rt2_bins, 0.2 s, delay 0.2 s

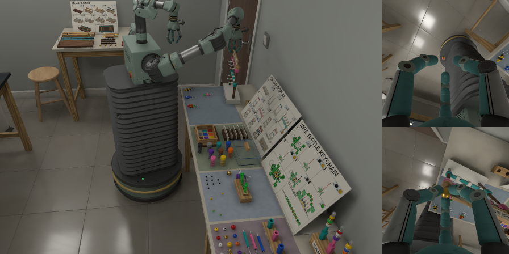R 610 -78 1091, 13 9 -99, -43 -89 -14, 13, tips 0 -13 145, 12 8 146, -14 8 146. L 328 318 1036, 0 0 -100, 76 -65 0, 32, tips 0 24 146, 21 -12 147, -21 -12 147. Base. Camera -349 -1696 1867, 31 73 -61, 93 -36 3

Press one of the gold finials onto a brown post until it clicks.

0 128 128 128 128 128 128 222 128 128 128 128 128 128 128 128 128 128 128 128 128 128 128 197 128 128 128 128 128 128 128 128 128 128 128 128
